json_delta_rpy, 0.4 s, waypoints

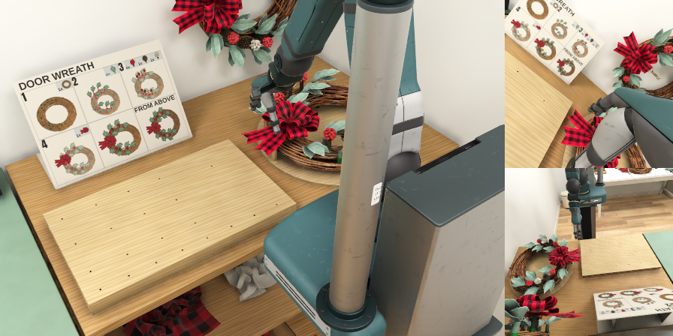R 490 -50 203, 0 -2 -100, 99 -12 0, 96, tips 16 -13 123, 21 101 126, 4 107 125. Base. Camera -412 541 940, 66 -40 -64, -54 -84 -3

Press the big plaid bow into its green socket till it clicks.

{"done": true}
